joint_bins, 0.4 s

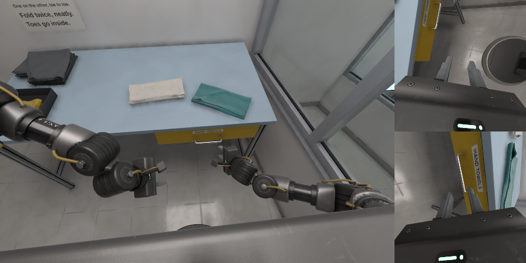R joints 19 33 -74 97 24 -44 -35, 495 -156 782, 74 21 -64, 66 -1 75, 34. L joints 79 26 -124 135 -36 -55 80, 355 90 926, 33 -40 -86, -94 -3 -34, 37. Torso joints 847. Base. Head -6 56. Camera 121 -7 1530, 55 -6 -83, -10 -99 0

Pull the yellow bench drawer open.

131 95 124 63 154 164 119 79 128 128 128 128 128 128 128 86 128 128 128 128 128 128
